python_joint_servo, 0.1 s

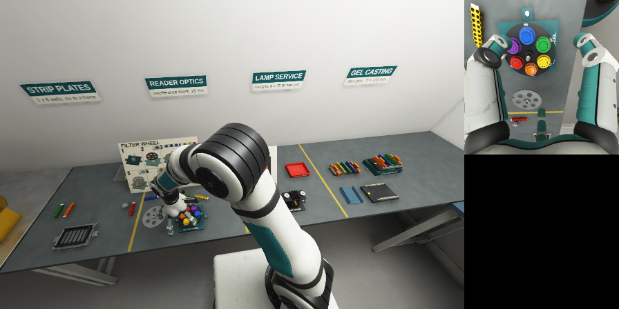R joints -49 28 112 0 39 -76, 383 369 956, 0 0 -100, -56 83 0, 151, tips 0 -81 147, 81 -26 147, 50 69 147, -50 69 147, -81 -26 147. Torso joints 738. Base. Head -8 45. Camera 22 177 1686, 70 -10 -71, -14 -99 0
arm.servo_j([-0.849, 0.496, 1.961, 0.003, 0.681, -1.320])
arm.gripper.move(0.151)
arm.move_thumb(0.000, -0.081, 0.147)
arm.move_index(0.081, -0.026, 0.147)
arm.move_middle(0.050, 0.069, 0.147)
arm.move_ring(-0.050, 0.069, 0.147)
arm.move_little(-0.081, -0.026, 0.147)
torso.move(0.738)
base.move(0.000, 0.000, 0.000)
head.move(-0.141, 0.785)

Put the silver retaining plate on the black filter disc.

arm.servo_j([-0.876, 0.581, 1.820, 0.003, 0.738, -1.170])
arm.gripper.move(0.135)
arm.move_thumb(0.000, -0.074, 0.147)
arm.move_index(0.071, -0.023, 0.147)
arm.move_middle(0.044, 0.061, 0.147)
arm.move_ring(-0.044, 0.061, 0.147)
arm.move_little(-0.071, -0.023, 0.147)
